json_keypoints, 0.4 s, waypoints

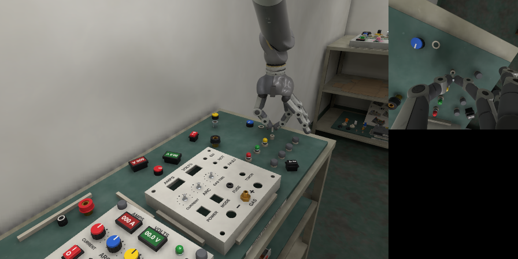R 522 -259 76, -5 -2 -100, -93 -35 5, 2, tips 0 -14 176, 30 108 170, 0 11 178, -30 108 169. Base. Camera 179 510 501, 60 -65 -48, -75 -66 -5
{"arm": {"points": [527.3, -256.4, 195.7, 531.9, -255.2, 75.3, 511.7, -262.8, 76.4], "thumb": [0.0, -13.7, 175.7], "index": [30.3, 107.7, 169.8], "middle": [0.0, 11.1, 178.0], "ring": [-30.3, 107.9, 169.1]}, "base": [0.0, 0.0, 0.000]}

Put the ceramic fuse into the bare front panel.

{"arm": {"points": [521.1, -217.9, 238.8, 524.4, -216.9, 118.4, 506.3, -225.3, 119.5], "thumb": [0.0, -8.1, 172.9], "index": [30.3, 99.7, 174.8], "middle": [0.0, 2.1, 174.6], "ring": [-30.3, 96.4, 176.1]}}
